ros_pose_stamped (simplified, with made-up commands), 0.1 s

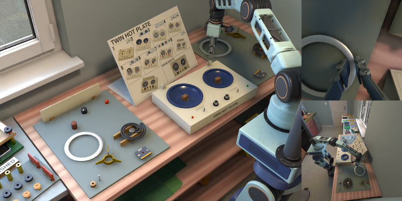R 638 -304 29, 0 0 -100, -49 87 0, 16. Base. Camera -361 915 1085, 58 -47 -67, -64 -77 -1
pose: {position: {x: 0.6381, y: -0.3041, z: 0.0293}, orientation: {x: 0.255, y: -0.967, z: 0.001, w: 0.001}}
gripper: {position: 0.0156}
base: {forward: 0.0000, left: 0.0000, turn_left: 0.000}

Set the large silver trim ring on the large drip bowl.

pose: {position: {x: 0.6374, y: -0.3041, z: 0.0421}, orientation: {x: 0.255, y: -0.967, z: 0.001, w: 0.000}}
gripper: {position: 0.0000}
base: {forward: -0.0001, left: 0.0001, turn_left: 0.000}
